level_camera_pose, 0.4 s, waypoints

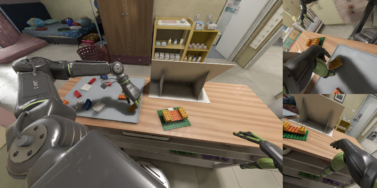R 405 437 97, -24 91 34, 24 -29 93, 96, tips 15 -12 123, 21 106 124, 4 106 125, -13 107 122, -28 104 102. L -51 458 342, 1 100 1, -78 0 63, 30, tips 15 -16 124, 15 -78 125, 7 -43 74, -10 -41 66, -21 -40 59. Base. Head 33 47. Camera 509, 0 73 68, 100 0 0
R601609274476591534524471593096t500500500i500500500m500500500r500500500l500500500 L487615335501600501422500563030t500500500i500500500m500500500r500500500l500500500 B500500500 E500500

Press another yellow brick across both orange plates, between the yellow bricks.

L487619336501600501422500563023t500497500i500502500l500500501
